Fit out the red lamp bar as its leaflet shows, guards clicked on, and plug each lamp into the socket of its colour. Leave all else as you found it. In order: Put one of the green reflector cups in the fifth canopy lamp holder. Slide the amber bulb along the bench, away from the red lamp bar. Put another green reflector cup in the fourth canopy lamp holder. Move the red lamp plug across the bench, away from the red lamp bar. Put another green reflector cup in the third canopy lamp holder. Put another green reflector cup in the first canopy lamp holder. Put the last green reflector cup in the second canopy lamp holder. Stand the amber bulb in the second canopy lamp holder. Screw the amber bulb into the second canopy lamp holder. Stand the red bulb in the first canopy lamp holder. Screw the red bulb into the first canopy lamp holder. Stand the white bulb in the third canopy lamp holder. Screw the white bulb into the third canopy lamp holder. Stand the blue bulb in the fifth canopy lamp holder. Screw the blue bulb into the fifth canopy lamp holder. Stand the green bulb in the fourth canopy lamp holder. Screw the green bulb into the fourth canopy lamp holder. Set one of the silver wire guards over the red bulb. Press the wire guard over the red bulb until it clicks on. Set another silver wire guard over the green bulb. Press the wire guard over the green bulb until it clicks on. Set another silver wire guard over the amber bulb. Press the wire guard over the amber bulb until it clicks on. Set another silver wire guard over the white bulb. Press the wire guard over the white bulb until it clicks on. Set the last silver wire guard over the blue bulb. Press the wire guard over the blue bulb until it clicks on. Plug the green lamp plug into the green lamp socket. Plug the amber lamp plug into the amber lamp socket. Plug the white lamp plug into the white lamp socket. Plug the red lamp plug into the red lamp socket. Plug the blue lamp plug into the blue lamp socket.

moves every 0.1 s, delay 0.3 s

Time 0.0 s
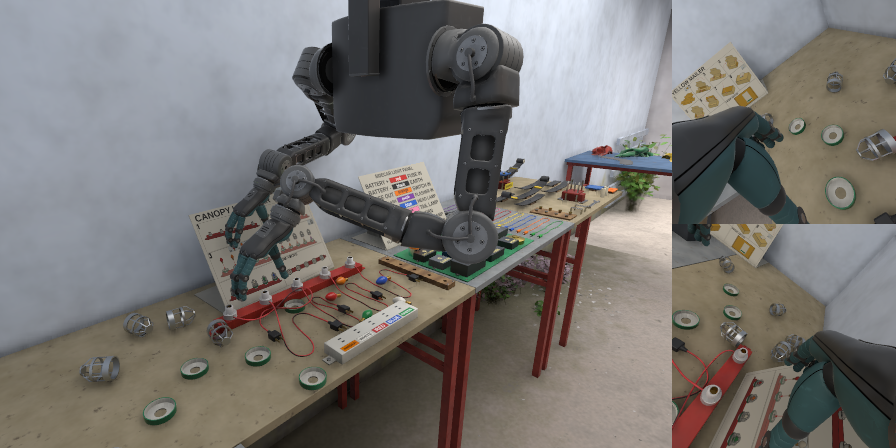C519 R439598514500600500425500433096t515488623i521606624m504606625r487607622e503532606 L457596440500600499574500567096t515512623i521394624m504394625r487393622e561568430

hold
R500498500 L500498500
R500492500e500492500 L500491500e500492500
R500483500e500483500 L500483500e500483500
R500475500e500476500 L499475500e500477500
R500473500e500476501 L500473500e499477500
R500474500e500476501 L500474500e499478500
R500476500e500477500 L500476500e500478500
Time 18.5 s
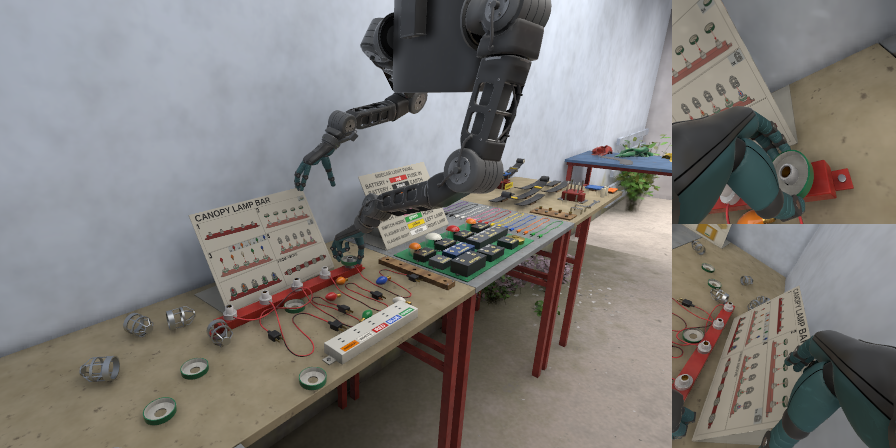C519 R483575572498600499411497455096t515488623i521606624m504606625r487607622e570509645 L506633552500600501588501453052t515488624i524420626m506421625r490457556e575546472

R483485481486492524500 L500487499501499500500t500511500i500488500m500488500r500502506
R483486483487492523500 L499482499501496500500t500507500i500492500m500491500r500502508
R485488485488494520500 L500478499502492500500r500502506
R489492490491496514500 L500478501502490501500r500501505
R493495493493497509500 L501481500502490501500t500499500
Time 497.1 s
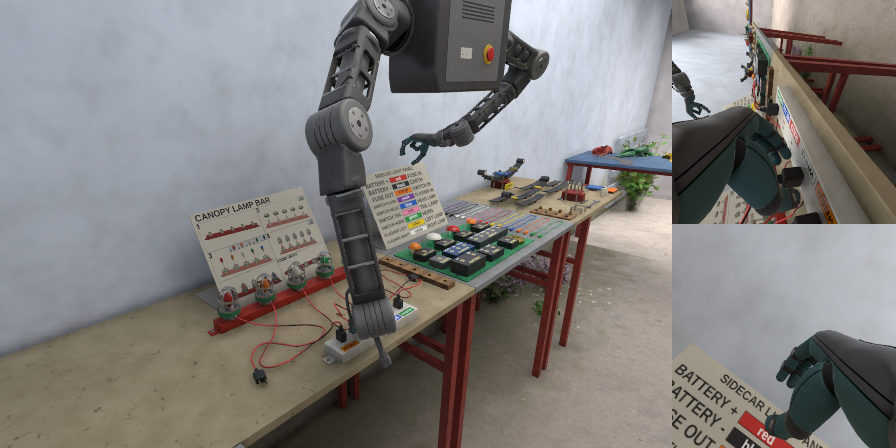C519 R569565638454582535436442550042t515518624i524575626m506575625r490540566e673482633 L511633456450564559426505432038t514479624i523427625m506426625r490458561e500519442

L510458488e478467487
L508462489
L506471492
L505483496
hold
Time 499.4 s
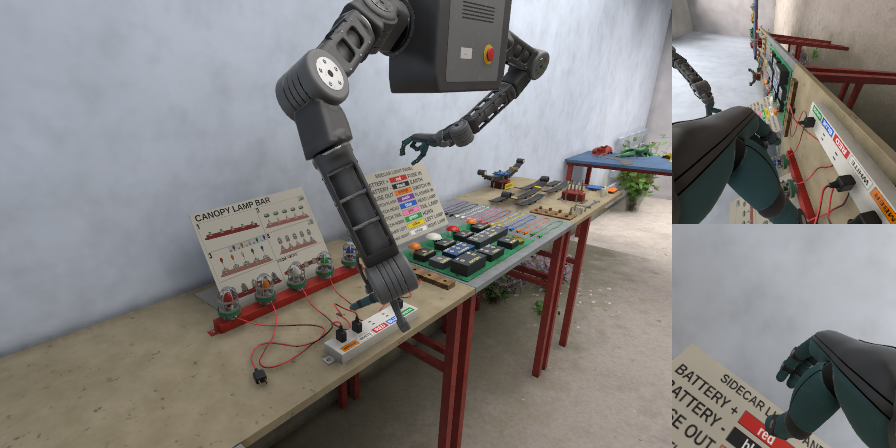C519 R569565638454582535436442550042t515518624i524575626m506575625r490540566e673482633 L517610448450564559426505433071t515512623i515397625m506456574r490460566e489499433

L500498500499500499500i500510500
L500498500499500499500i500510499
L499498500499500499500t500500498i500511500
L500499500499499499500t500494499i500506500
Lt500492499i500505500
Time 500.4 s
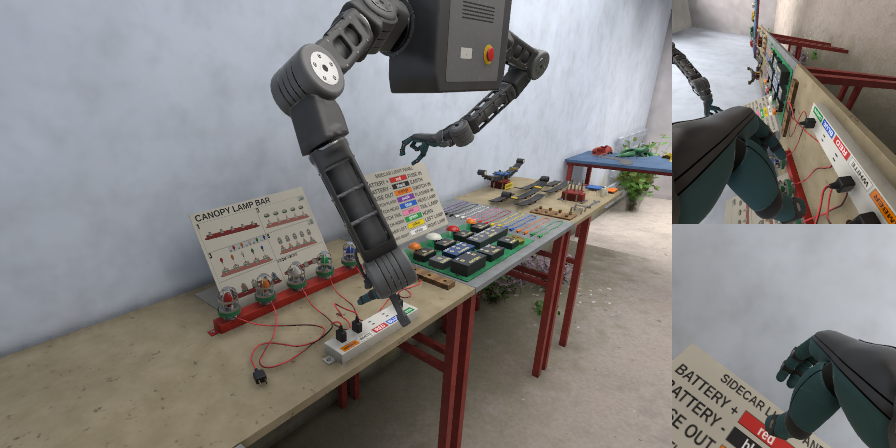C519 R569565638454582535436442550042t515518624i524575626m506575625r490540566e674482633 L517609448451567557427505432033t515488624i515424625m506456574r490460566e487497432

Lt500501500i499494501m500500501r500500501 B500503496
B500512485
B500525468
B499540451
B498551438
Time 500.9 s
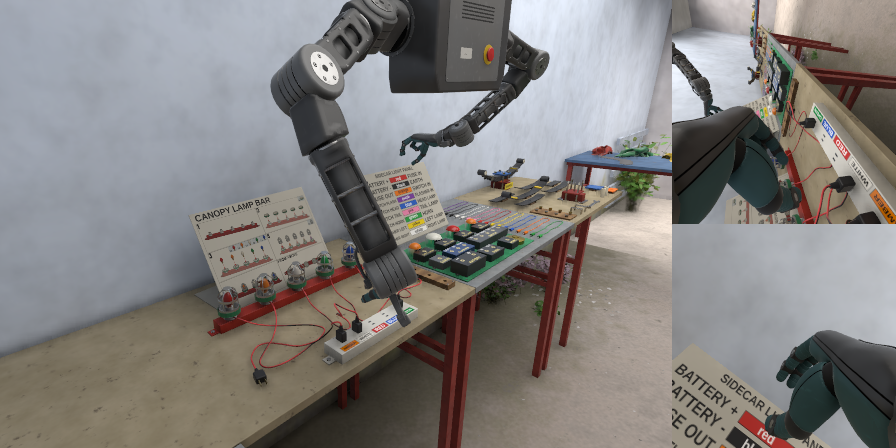C519 R570565638455582535436442551042t515518624i524575626m506575625r490540566e674482633 L517609449452567557427505432018t516477623i516432624m506456574r490460565e487497433

B495559430
B492562425
B489561425
B487556431
B486547441
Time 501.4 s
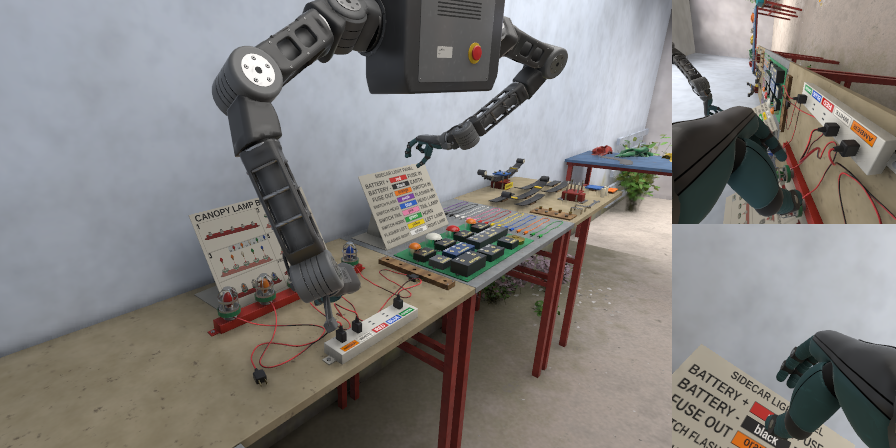C519 R572565624461582542445442561042t515518624i524575626m506575625r490540566e674482601 L488609446462566564417505445025t515481624i515426626m506456575r490460566e456497435

B488535454
B491521470
B496508487
hold
hold
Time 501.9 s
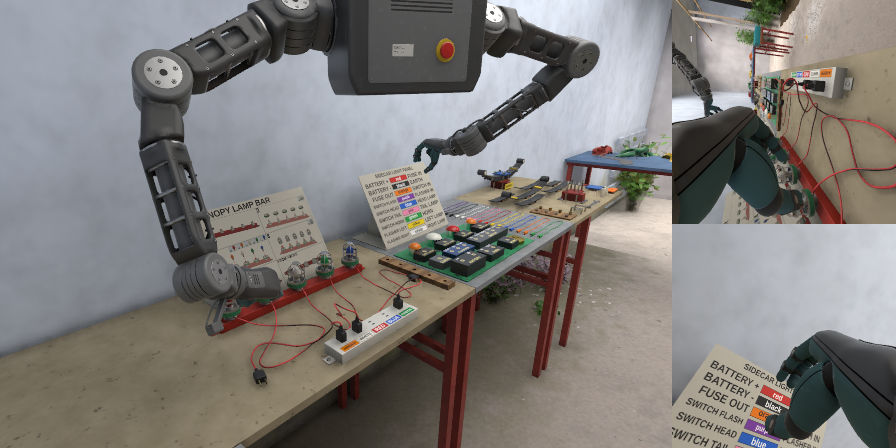C519 R574565599471582550460442571042t515518624i524575626m506575625r490540566e669482554 L453609444477567571406505465025t515481624i515426626m506456575r490460566e419497442

hold
hold
hold
hold
hold
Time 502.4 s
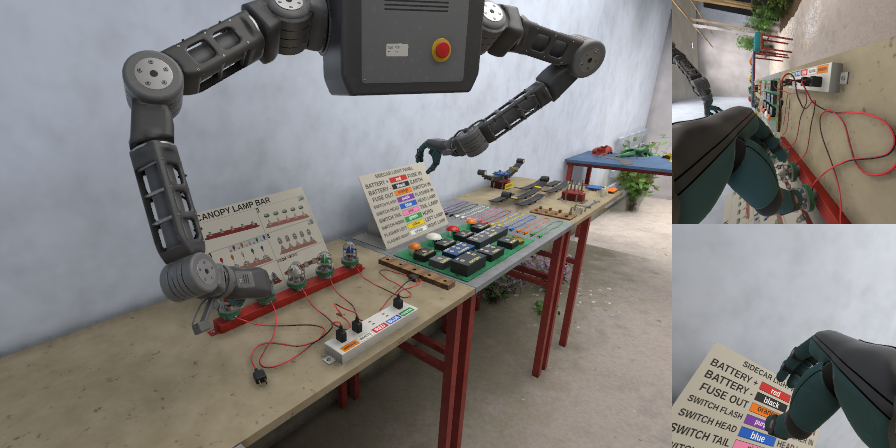C519 R576565597473582551462442572042t515518624i524575626m506575625r490540566e669482550 L450609445479567572406505467025t515481624i515426626m506456575r490460566e416497443

L499498499497500499500
L499495496493499497500
L498493492486499495500
L498493487480498493500
L498497485474497491500
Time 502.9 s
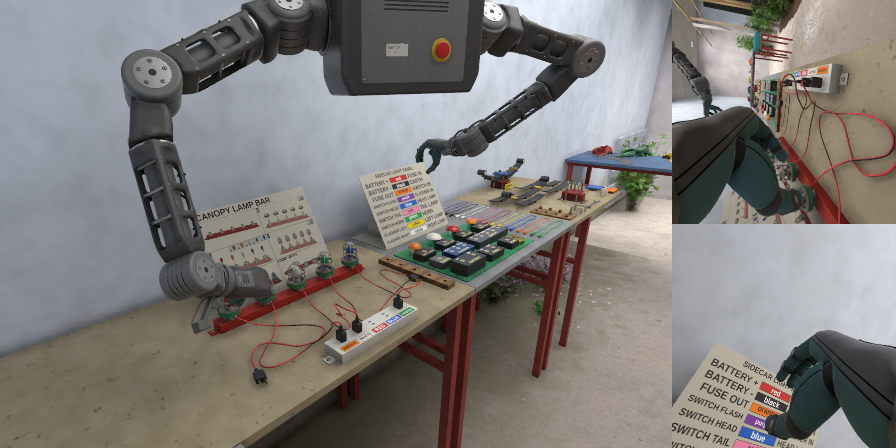C519 R576565597473582551462442572042t515518624i524575626m506575625r490540566e669482550 L450608445479568570406505467025t515481624i515426626m506456575r490460566e416497443

L498502485469497489500
L499511489467497487500
L499519493467497487500
L500525498469496487500
L499528500470497487500
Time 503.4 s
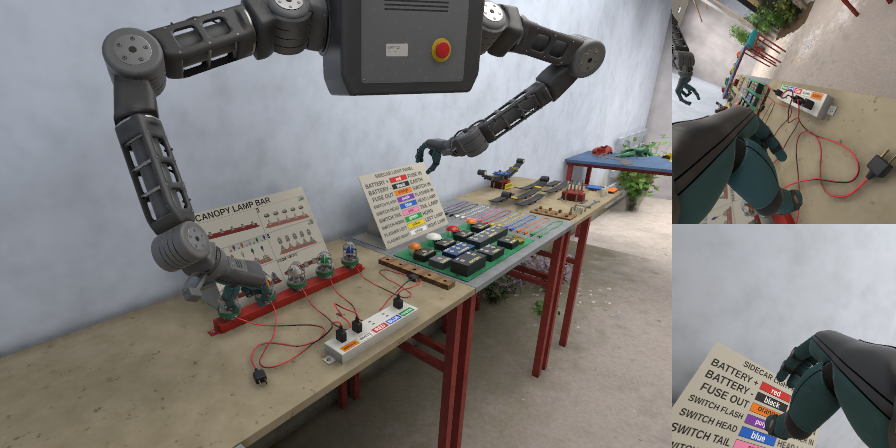C519 R575565597473582551462442572042t515518624i524575626m506575625r490540566e669482550 L450608437489593535408504461025t515481624i515426626m506456575r490460566e407487450

L497529502471497488500
L498529502472498489500
L498528502474497489500
L498527501475498489500
L498524501478498490500
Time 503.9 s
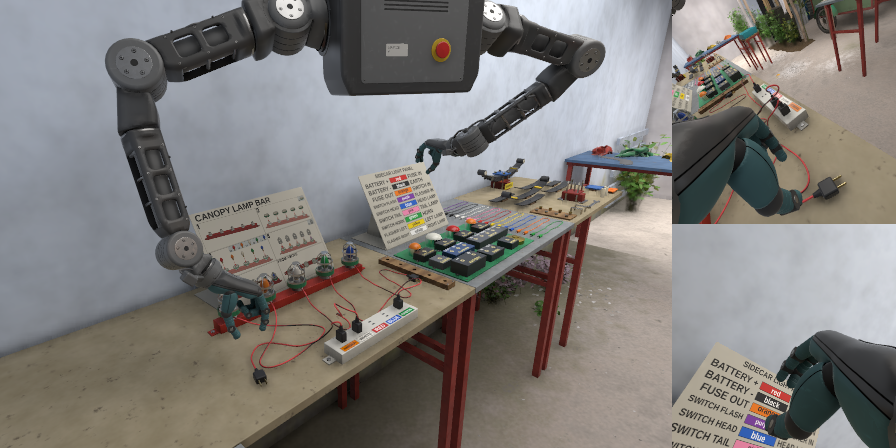C519 R575565597473582551462442572042t515518624i524575626m506575625r490540566e669482550 L450622434511598485411503455025t515481624i515426626m506456575r490460566e404490457

L499518501483499493500
L500511500489499496500
hold
L500501500498500499500
hold
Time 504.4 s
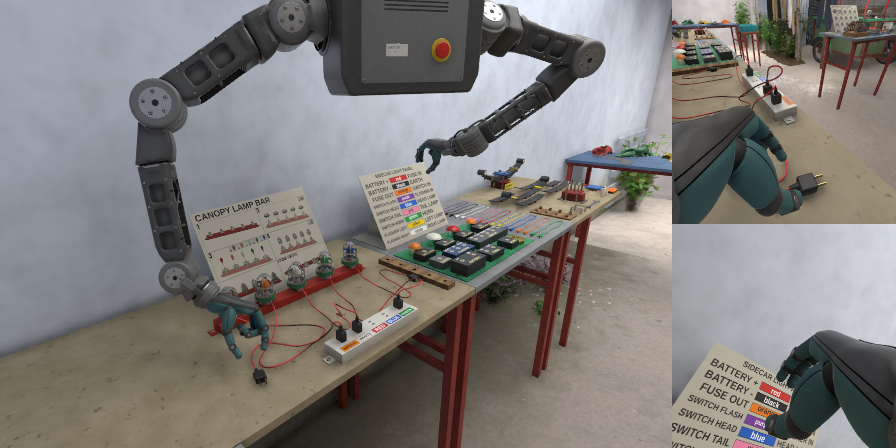C519 R575565597473582551462442572042t515518624i524575626m506575625r490540566e669482550 L450633434526584452412500452025t515481624i515426626m506456575r490460566e408507466

hold
L502503497501500501500
L504507495
L507512491501501501500
L508516491
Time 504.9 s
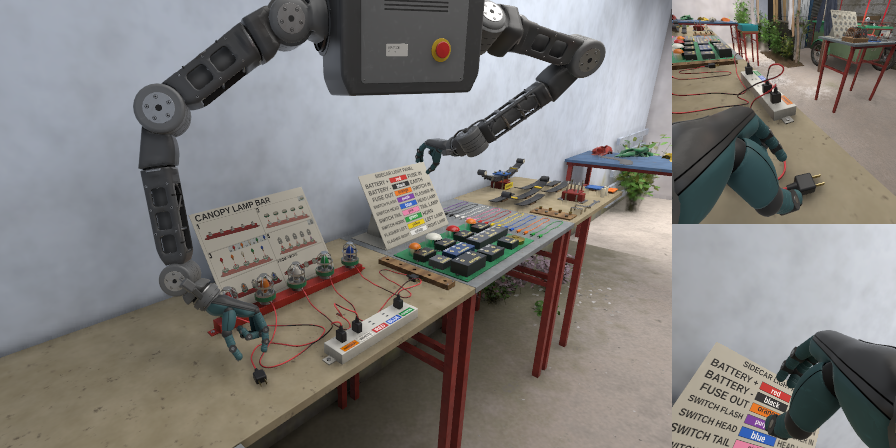C519 R575565597473582551462442572042t515518624i524575626m506575625r490540566e669482550 L450633434528582450412500452025t515481624i515426626m506456575r490460566e409509467

L507518491501501500500
L504517493501501500500
L502512496
L501508498
hold
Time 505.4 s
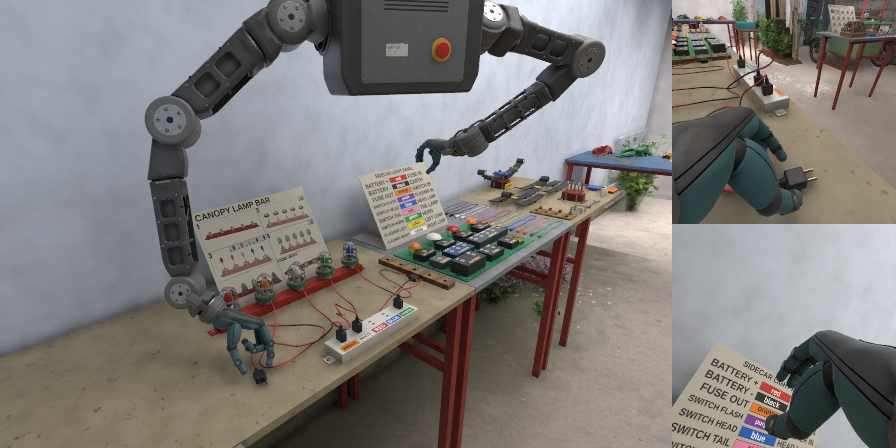C519 R575565597473582551462442572042t515518624i524575626m506575625r490540566e669482550 L453640430526583451412500453025t515481624i515426626m506456575r490460566e414515466

hold
hold
hold
hold
Lt500494501i500506500
Lt500488500i500512500
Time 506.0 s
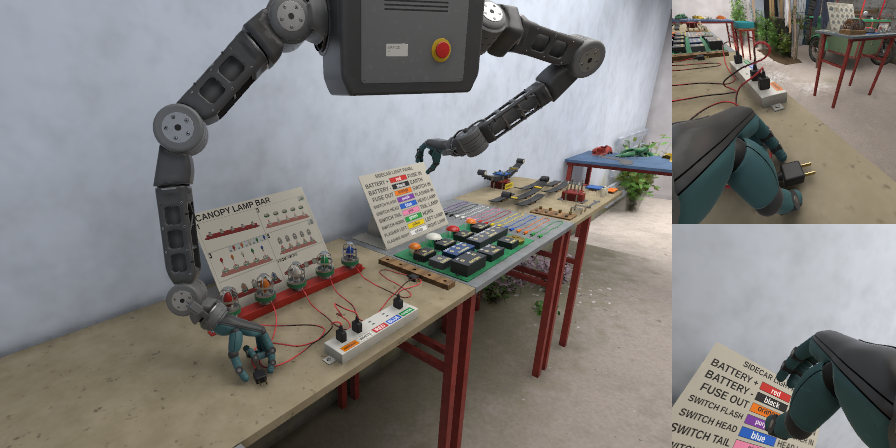C519 R575565597473582551462442572042t515518624i524575626m506575625r490540566e669482550 L453643429526583451412500453025t515481624i515426626m506456575r490460566e418519466

L500501500t500488500i500513500
Lt500497499i500504499
Lt500492498i501509497m500500498r500500498
Lt501484495i502515494m500500497r500500497
Lt502480494i503518494
Lm500500497r500500497
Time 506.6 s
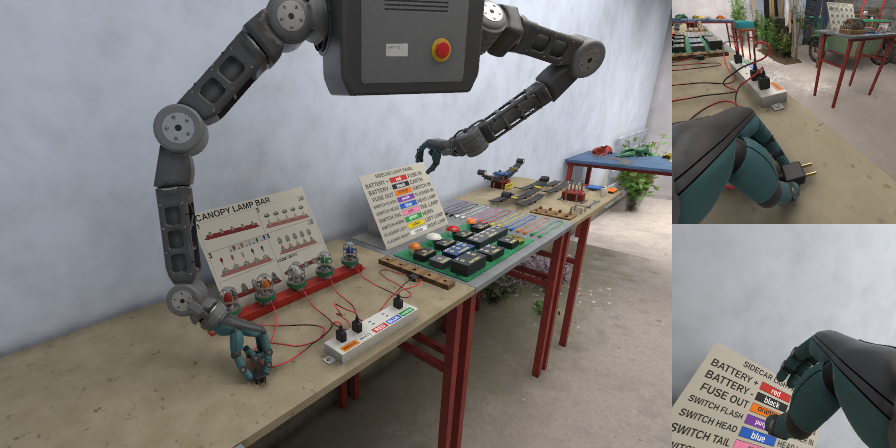C519 R575565597473582551462442572042t515518624i524575626m506575625r490540566e669482550 L453643429526583451412500453012t515472624i515435626m506456575r490460566e418519466

Lm500500497r500500497
Lm500500497
Lm500500497r500500497
hold
Lm500500497r500499497
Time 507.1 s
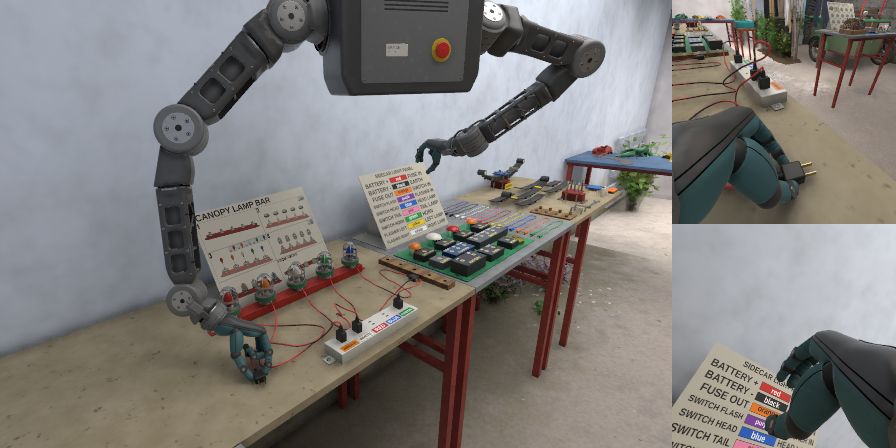C519 R575565597473582551462442572042t515518624i524575626m506575625r490540566e669482550 L453643429526583451412500453009t515470624i516437625m506456570r490460561e418519466

hold
L500498500m500500497r500499498
L500495500
L499491501501499501500m500500497r500499498
L498487502502497501500
L497483502505493503500
L496480504509488505500
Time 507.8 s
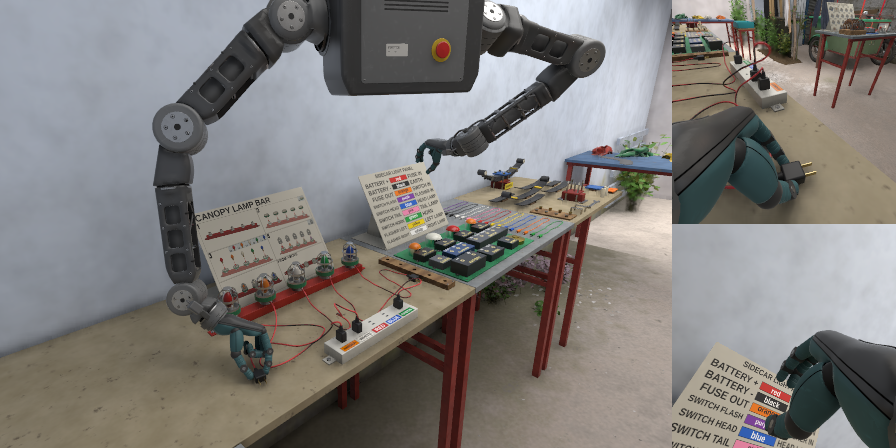C519 R575565597473582551462442572042t515518624i524575626m506575625r490540566e669482550 L453643429526583451412500453009t515470624i516437625m506456565r490458557e417519466

L494479507512483508500
L491480510515478512500e493470476
L490482513517475515500
L489483514517474517500
L489485515515473519500
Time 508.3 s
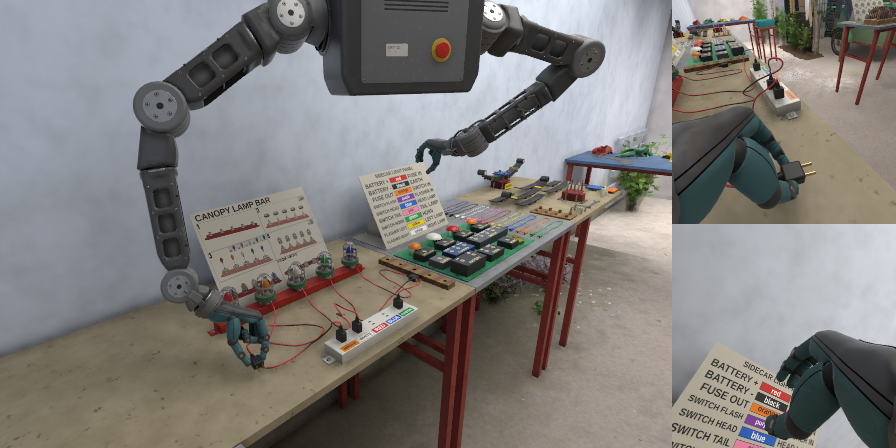C519 R575565597473582551462442572042t515518624i524575626m506575625r490540566e669482550 L452635431526590465420500440009t515470624i516437625m506456563r490458556e411507459

L489486516513473520500
L490488515510474520500
L491490515508478518500
L494493512505482514500
L496495508504488510500e504500495
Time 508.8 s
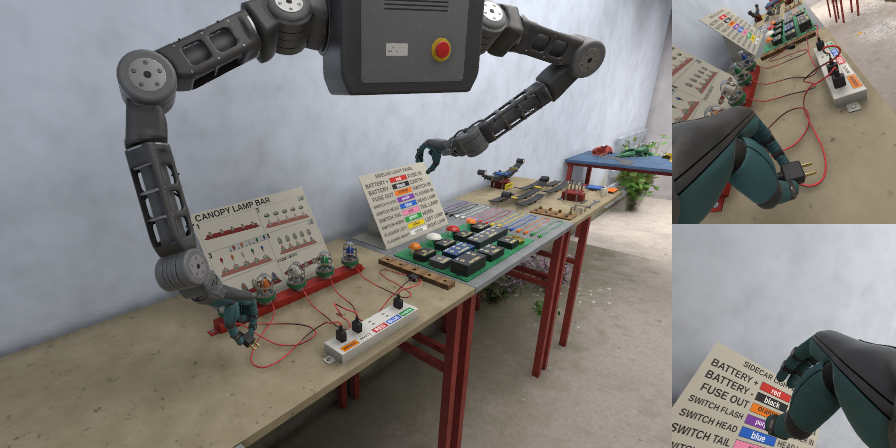C519 R575565597473582551462442572042t515518624i524575626m506575625r490540566e669482550 L445626440506600497454500411009t515470624i516437625m506456563r490458556e412495447

L498497504502493506500
hold
L500500501500499501500
L500500500
hold
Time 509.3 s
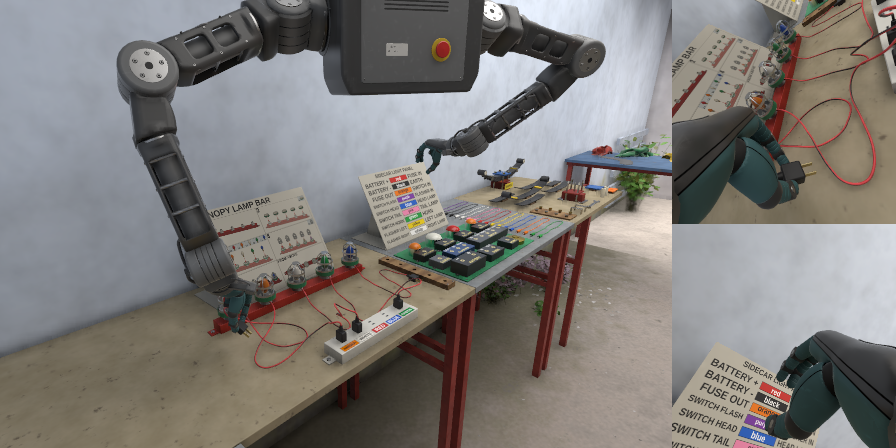C519 R575565597473582551462442572042t515518624i524575626m506575625r490540566e669482550 L441623445484599504479500402009t515470624i516437625m506456563r490458556e414493443

B501499500
B503494500
B507484500
B512473500
B518462500
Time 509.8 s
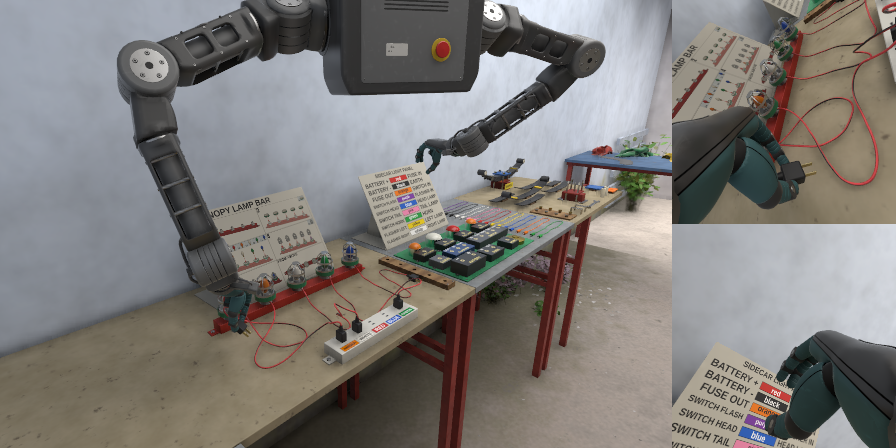C519 R575565597473582551462442572042t515518624i524575626m506575625r490540566e669482550 L441623445483598503480500402009t515470624i516437625m506456563r490458556e414493443

B522452500
B525444500
B528439500
B530436500
B530436499
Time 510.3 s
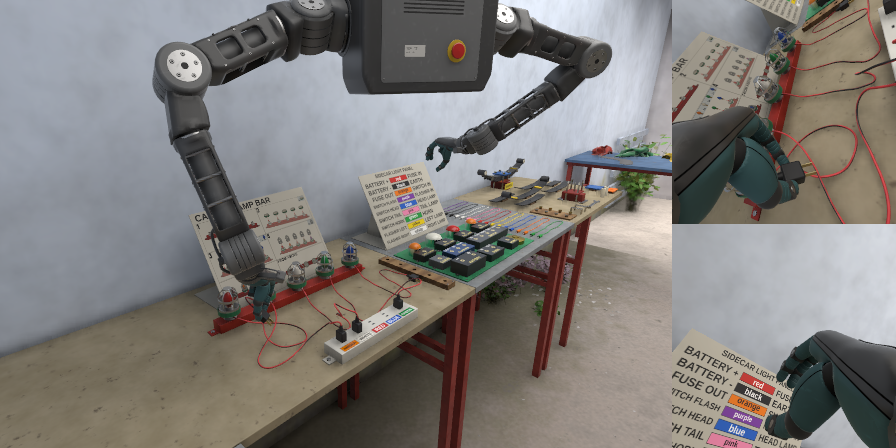C519 R589565610473582551462442572042t515518624i524575626m506575625r490540566e680482560 L455623458483598503480500402009t515470624i516437625m506456563r490458556e426493453

B528438499
B526442500
B524448500
B520456500
B515466500
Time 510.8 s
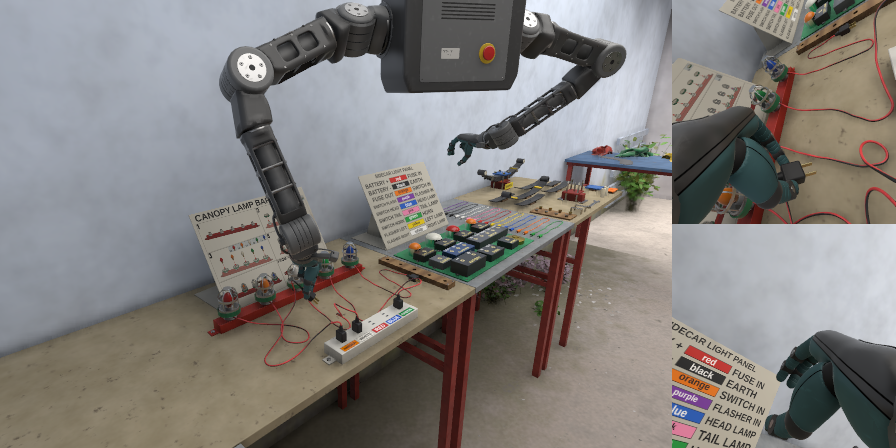C519 R615565633473582551462442572042t515518624i524575626m506575625r490540566e706482583 L481623481483598504480500402009t515470624i516437625m506456563r490458556e451493477

B511478500
B506490500
hold
hold
hold
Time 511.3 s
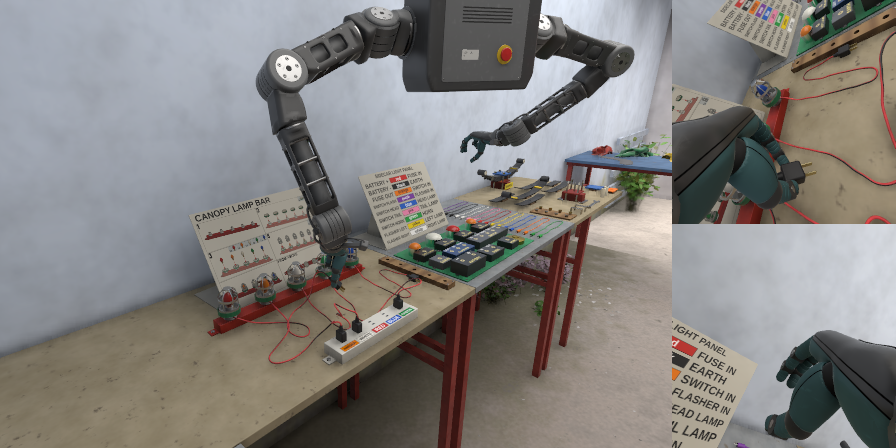C519 R630565647473582551462442572042t515518624i524575626m506575625r490540566e723482599 L496623495483598503480500402009t515470624i516437625m506456563r490458556e468493492

Lt503482494m500499500r500499500
hold
hold
L502500499500498502500
L504500496501495504500e505504496
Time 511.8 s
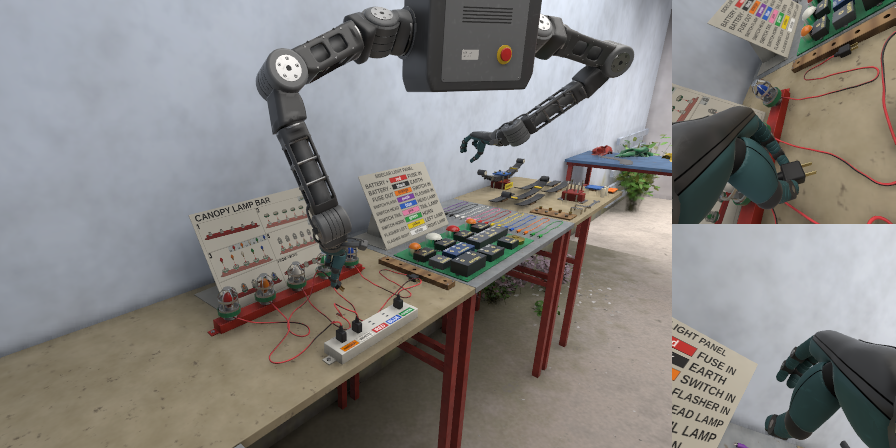C519 R630565646473582551462442572042t515518624i524575626m506575625r490540566e723482599 L495623495483598503480500402009t516470624i516437625m506456563r490457556e468493493

L509500492501491508500e511509492
L512500490502487512500e518511487
L516499487501483516500e526515482
L518499484500479519500e533519480
L520500482498477521500e540521479
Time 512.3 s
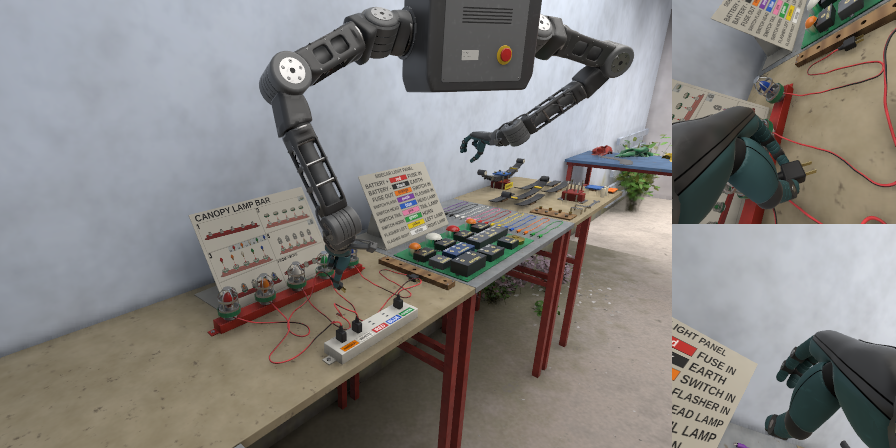C519 R630565647473582551462442572042t515518624i524575626m506575625r490540566e723482599 L497623493475597503489500401009t516470624i516436625m506455563r490457556e471495491

L522501482497476521500
L522503481495476521500
L520504481493476520500
L519506481492477518500
L518507481492479516500
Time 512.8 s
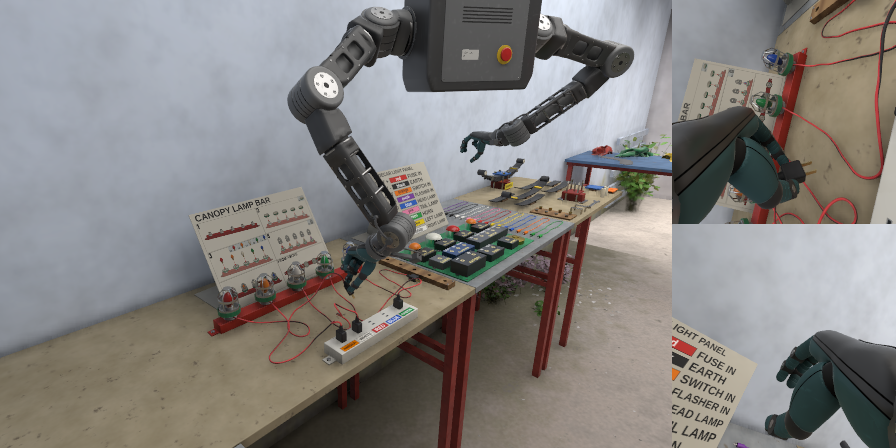C519 R630565647473582551462442572042t515518624i524575626m506575625r490540566e723482599 L506622484447584486526500404009t516470624i516436625m506455563r490457556e488504482

L517509482493482514500
L515509483493485511500
L512509486494488508500
L509507489496492505500
L506506493498495503500
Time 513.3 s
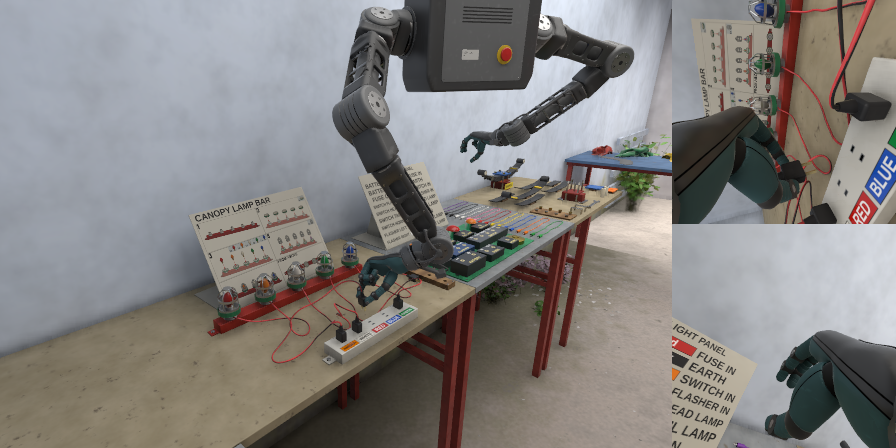C519 R630565647473582551462442572042t515518624i524575626m506575625r490540566e723482599 L515625473437563454559501419009t516470624i516436625m506455563r490457556e513514478

L503503496
L501502499
hold
hold
hold
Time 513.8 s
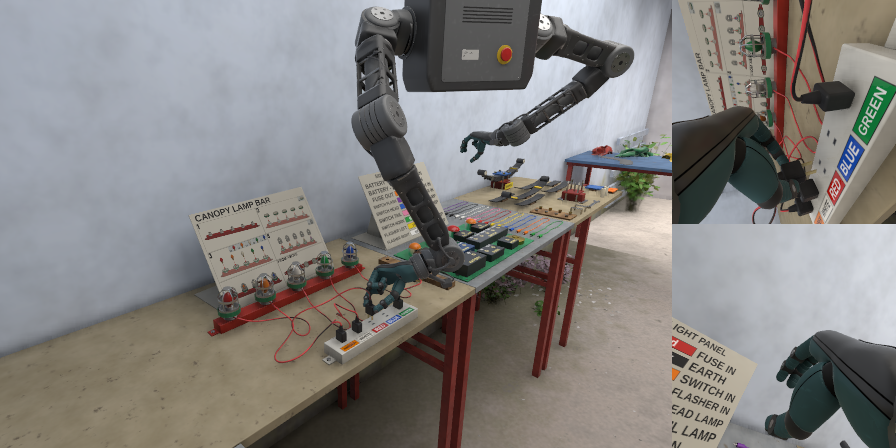C519 R630565647473582551462442572042t515518624i524575626m506575625r490540566e723482599 L518627468439556445567501426009t516470624i516436625m506455563r490457556e523519480

Lt501482494
hold
hold
L500500499
hold
L500500499
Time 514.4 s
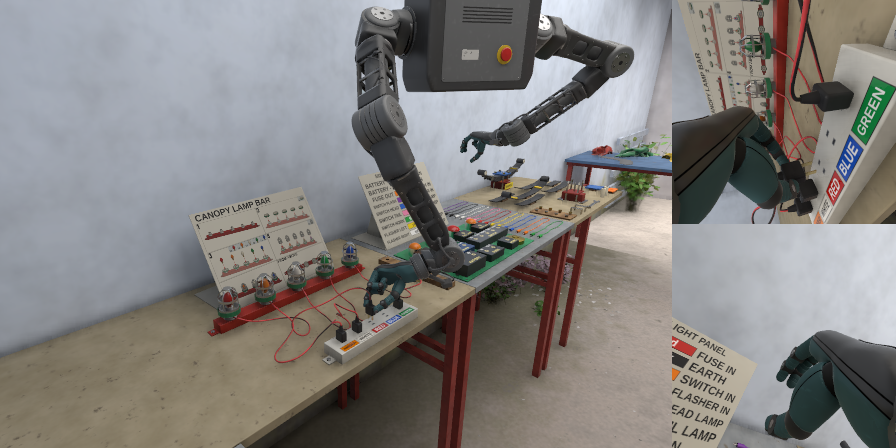C519 R630565647473582551462442572042t515518624i524575626m506575625r490540566e723482599 L519627468439556445567501426009t516470624i516436625m506455563r490457556e524519480

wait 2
L500502500499501500500
L501505501498501500500
L502508501497501500500
L502509501498501500500
L500508500
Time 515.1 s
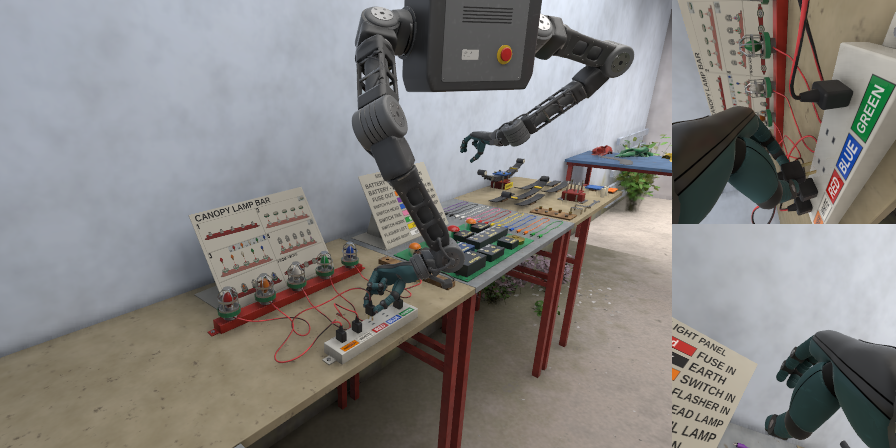C519 R630565647473582551462442572042t515518624i524575626m506575625r490540566e723482599 L518628468438556445567500426009t516470624i516436625m506455563r490457556e524519480

L500506500
L500503500
hold
hold
L499501499502500497500t504474490i505526489
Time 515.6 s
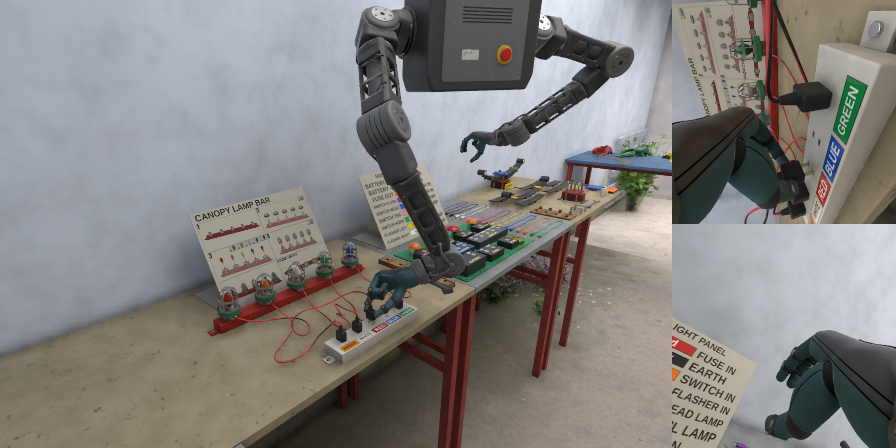C519 R630565647473582551462442572042t515518624i524575626m506575625r490540566e723482599 L519631468437554444566499425009t515470623i516436625m506455563r490457556e526522483

L499500499505500493500t504470488i505530487
L498499498510500488500t505469487i506531486
L498498498515500483500e467481488
L498497497519500478500
L498497496521500476500
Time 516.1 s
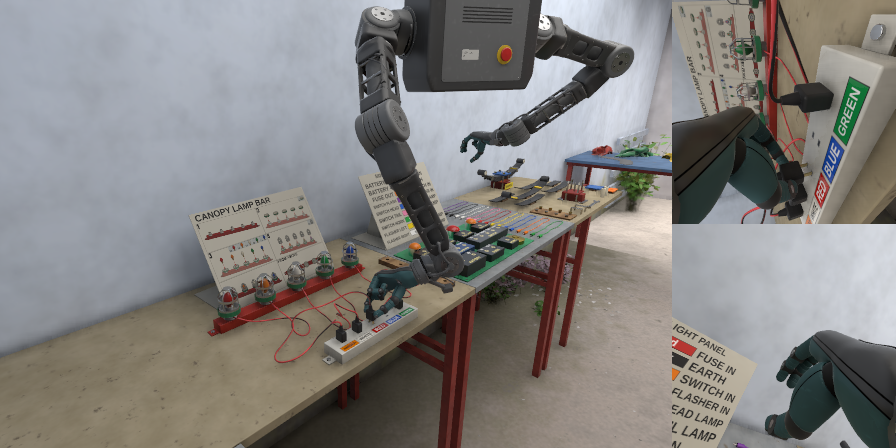C519 R630565647473582551462442572042t515518624i524575626m506575625r490540566e723482599 L519631468440558446566498425008t514469623i515436625m507455563r490457556e524520482

L498497496522500475500
L499498497522500476500t504469487i506533485
L499498498520500477500
L499499498518500479500
L499500498514500483500
